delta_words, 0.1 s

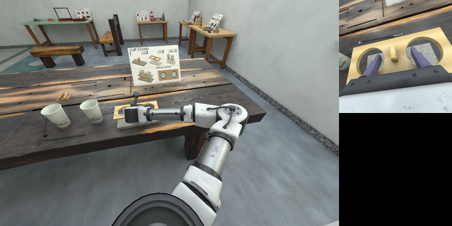R -191 479 539, -19 58 79, 97 0 23, 80. Base. Camera 562, 0 69 73, 100 0 0

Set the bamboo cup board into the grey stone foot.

R up 1 tipaway 0 open 30 B500500500
